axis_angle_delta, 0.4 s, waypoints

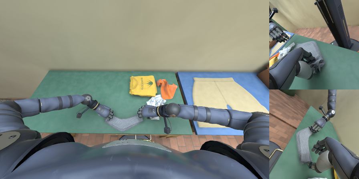R 287 -56 902, 2 13 -99, 14 98 14, 35, tips 15 22 125, 21 71 125, 4 71 125, -13 73 122, -28 74 109. L 293 225 816, -4 -9 -99, 40 91 -10, 1, tips 17 -45 120, 21 -60 124, 5 -61 123, -12 -61 122, -28 -63 110. Base. Head 3 58. Camera 119 4 1529, 53 3 -85, 5 -100 0

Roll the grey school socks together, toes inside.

right gripper: 3.5; thumb: 0.0 0.0 0.0; index: 0.0 0.0 0.0; middle: 0.0 0.0 0.0; ring: 0.0 0.0 0.0; little: 0.0 0.0 0.0
left position: -0.1 -0.3 0.0; gripper: 0.0; thumb: 0.0 -0.7 -0.2; index: 0.0 0.8 -0.2; middle: 0.0 0.3 0.0; ring: 0.0 0.3 0.0; little: 0.0 0.3 0.0
base: 0.0 0.0 0.0
head: -0.2 0.0
